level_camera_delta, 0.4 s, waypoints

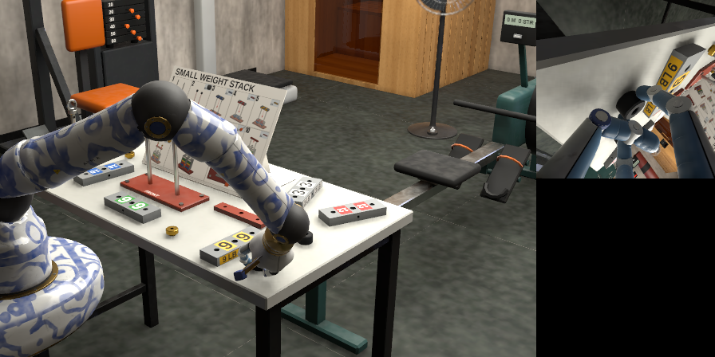R -16 760 1341, -21 72 66, -22 -69 69, 37, tips 0 28 102, 23 10 149, -23 11 149. Base. Camera 773, 0 39 92, 100 0 0

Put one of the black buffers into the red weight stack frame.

R474432541488517504484t500500500i486495496m514497496
